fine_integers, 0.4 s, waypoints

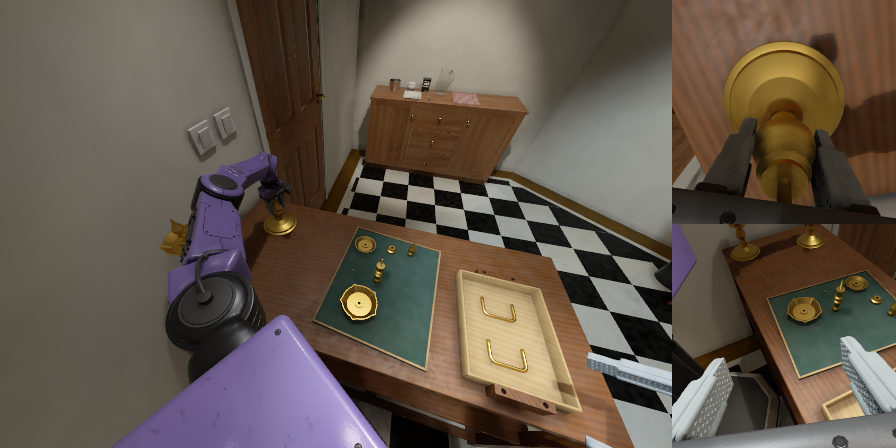R 373 -141 370, -13 83 -55, 97 21 9, 94. L 391 747 95, 0 0 -100, -99 -14 0, 47. Base. Head 48 46. Camera 104 60 731, 47 51 -72, 74 -67 0
37289,-14122,37008,-13937,-18075,-8511,9400,39126,74730,9472,-23693,20613,37,4681,0,0,0,8330,8069

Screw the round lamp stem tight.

37239,-14061,37029,-13936,-18074,-8509,9400,39140,74718,9542,-23268,21093,37,6080,35,0,2,8323,8068
